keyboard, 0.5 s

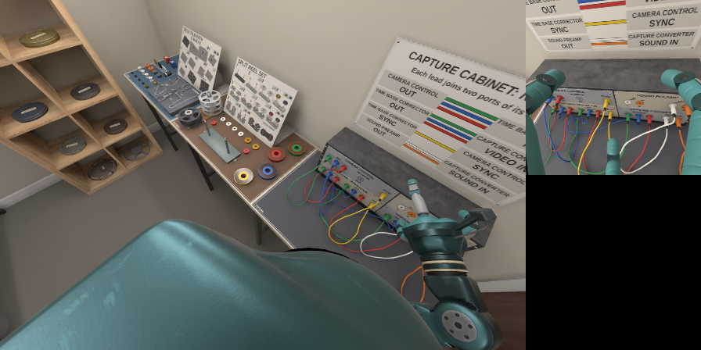R 400 434 186, 50 42 76, 51 57 -65, 124, tips 0 -70 153, 61 35 153, -61 35 153. Base. Camera 1614, 0 84 55, 100 0 0

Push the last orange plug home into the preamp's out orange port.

esc
